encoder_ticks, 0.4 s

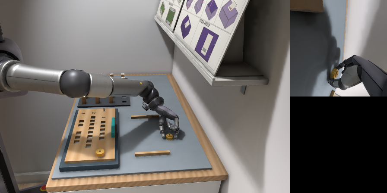R joints 95 42 62 68 -134 -77 48, 606 -387 20, -28 -64 -71, 92 -39 -1, 18, tips 13 19 105, 13 61 106, 5 37 62, -8 34 55. Torso joints 755. Base. Camera 250 -996 552, 34 82 -47, 93 -37 3
3129,2521,2758,2820,526,1168,2594,18,13,19,105,13,61,106,5,37,62,-8,34,55,755,0,0,2048

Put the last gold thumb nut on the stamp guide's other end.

3129,2520,2758,2820,526,1167,2595,0,13,24,104,13,52,105,5,37,62,-8,34,55,755,0,0,2048
